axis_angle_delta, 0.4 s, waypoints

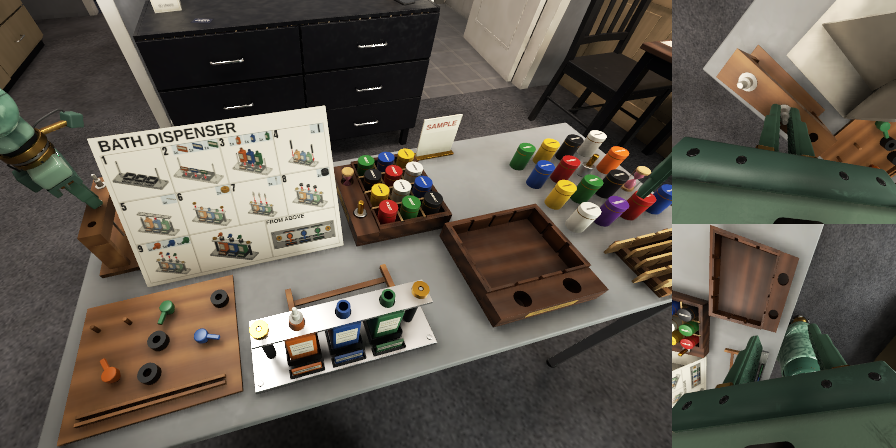R 415 -423 310, 1 1 -100, -71 -71 -1, 59. L 585 485 137, 12 -12 -99, -69 -72 0, 11. Base. Head 0 51. Camera 152 0 592, 63 0 -78, 0 -100 0

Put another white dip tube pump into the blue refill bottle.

left position: 0.0 0.0 2.0; gripper: 0.0
base: 0.0 0.0 0.0
